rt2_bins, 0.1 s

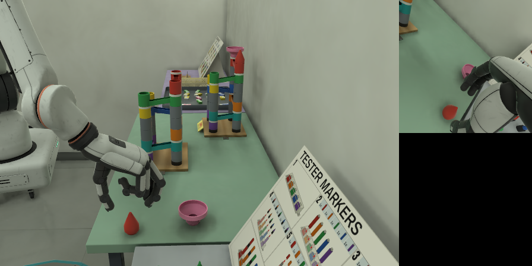R 386 -283 95, 0 1 -100, 100 2 0, 70, tips 21 21 177, 33 112 178, 9 112 178, -14 57 94, -30 56 84. Base. Camera 359 -988 556, 26 89 -38, 96 -28 0

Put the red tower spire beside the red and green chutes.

0 128 128 120 127 128 128 146 128 130 128 128 126 128 128 126 128 128 128 128 128 128 128 128 128 128
